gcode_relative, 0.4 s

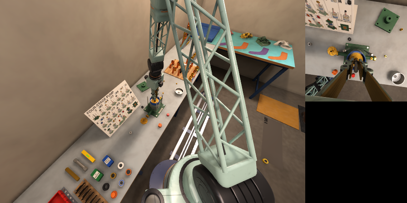R 652 164 983, -1 -1 -100, 82 -58 0, 18. Base. Head -2 55. Camera 53 207 1761, 58 -2 -82, -4 -100 0

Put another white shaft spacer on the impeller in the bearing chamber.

G91 G1 X0.3 Y0.0 Z-20.2 A0.0 B0.0 C0.0 S12.8
